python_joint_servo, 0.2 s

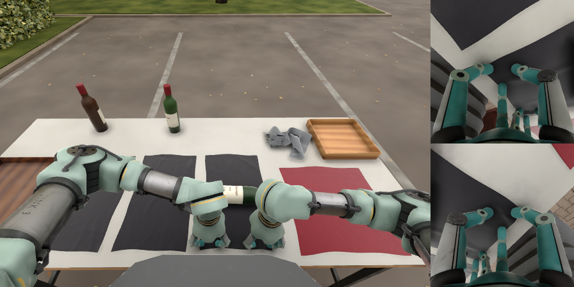R joints 52 37 -84 126 94 -115 -55, 333 -138 834, 0 0 -100, -100 0 0, 38, tips 0 -27 146, 23 13 146, -24 13 146. L joints 69 16 -103 116 -147 99 74, 336 17 835, 0 0 -100, 100 0 0, 39, tips 0 27 146, 23 -14 146, -24 -14 146. Torso joints 433. Base. Head 0 45. Camera 106 -1 1471, 71 0 -71, 0 -100 0
right.servo_j([0.915, 0.645, -1.466, 2.204, 1.632, -2.005, -0.968])
right.gripper.move(0.038)
right.move_thumb(0.000, -0.027, 0.146)
right.move_index(0.023, 0.013, 0.146)
right.move_middle(-0.024, 0.013, 0.146)
left.servo_j([1.201, 0.280, -1.803, 2.018, -2.572, 1.730, 1.284])
left.gripper.move(0.039)
left.move_thumb(0.000, 0.027, 0.146)
left.move_index(0.023, -0.014, 0.146)
left.move_middle(-0.024, -0.014, 0.146)
torso.move(0.433)
base.move(0.000, 0.000, 0.000)
head.move(0.002, 0.784)

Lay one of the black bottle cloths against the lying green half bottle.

right.servo_j([0.910, 0.643, -1.464, 2.196, 1.625, -2.002, -0.976])
right.gripper.move(0.000)
right.move_thumb(0.000, -0.006, 0.137)
right.move_index(-0.002, -0.002, 0.132)
right.move_middle(0.002, -0.002, 0.132)
left.servo_j([1.199, 0.279, -1.804, 2.009, -2.573, 1.727, 1.281])
left.gripper.move(0.000)
left.move_thumb(0.000, 0.007, 0.137)
left.move_index(-0.001, 0.000, 0.133)
left.move_middle(0.001, 0.000, 0.133)
head.move(0.003, 0.784)
